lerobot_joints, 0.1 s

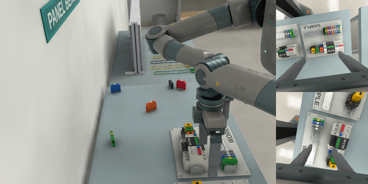R joints 74 17 -100 134 -112 90 34, 343 -16 129, 0 1 -100, 100 -9 0, 77. L joints 96 56 -100 127 89 -84 60, 484 275 247, 0 0 -100, 17 98 0, 128. Torso joints 855. Base. Camera 766 928 834, -13 -87 -47, -98 18 -6
{"right_j1.pos": 73.8, "right_j2.pos": 16.7, "right_j3.pos": -99.9, "right_j4.pos": 133.9, "right_j5.pos": -111.8, "right_j6.pos": 90.1, "right_j7.pos": 33.6, "right_grip.pos": 60, "left_j1.pos": 95.8, "left_j2.pos": 56.3, "left_j3.pos": -99.5, "left_j4.pos": 126.8, "left_j5.pos": 89.4, "left_j6.pos": -84.1, "left_j7.pos": 60.3, "left_grip.pos": 100, "t1.pos": 854.9, "forward.pos": 0.0, "left.pos": 0.0, "turn_left.pos": 0.0}

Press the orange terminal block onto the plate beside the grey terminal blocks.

{"right_j1.pos": 76.4, "right_j2.pos": 30.8, "right_j3.pos": -101.9, "right_j4.pos": 135.7, "right_j5.pos": -112.1, "right_j6.pos": 85.0, "right_j7.pos": 16.6, "right_grip.pos": 60, "left_j1.pos": 95.8, "left_j2.pos": 56.4, "left_j3.pos": -99.6, "left_j4.pos": 126.9, "left_j5.pos": 89.3, "left_j6.pos": -84.0, "left_j7.pos": 60.2, "left_grip.pos": 100, "t1.pos": 855.2, "forward.pos": 0.0, "left.pos": -0.1, "turn_left.pos": 0.0}
